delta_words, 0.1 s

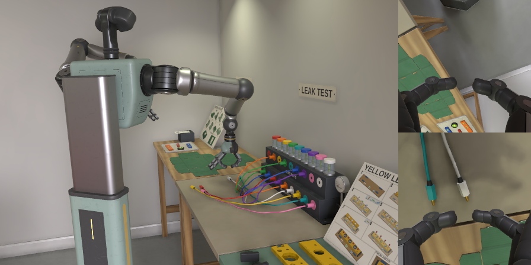R 136 567 1847, -5 100 -2, -99 -5 -14, 19, tips 0 -19 129, 23 99 132, 0 17 130, -23 100 132. L -343 309 1936, 0 100 0, -97 0 26, 20, tips 0 20 129, 23 -103 129, 0 -18 131, -23 -102 129. Base. Camera 628, -1 20 98, 100 4 0

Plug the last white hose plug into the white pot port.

R right 1 down 11 near 7 ccw 3 open 1t500500500i500504497m500501500r500504496 L right 0 open 1t500500500i500500500m500499500r500500500 B500500500
